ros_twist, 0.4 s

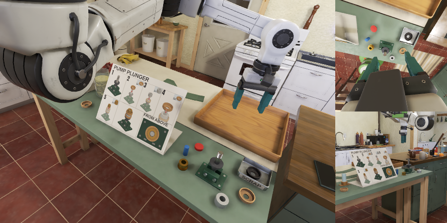R 726 -349 310, 0 0 -100, 30 -95 0, 75. Base. Camera 152 -297 609, 75 31 -58, 45 -89 11

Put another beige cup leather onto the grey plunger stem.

twist: {linear: {x: 0.000, y: 0.000, z: 0.000}, angular: {x: 0.00, y: 0.00, z: 0.00}}
gripper: {position: 0.075}
cmd_vel: {linear: {x: 0.000, y: 0.000}, angular: {z: 0.335}}
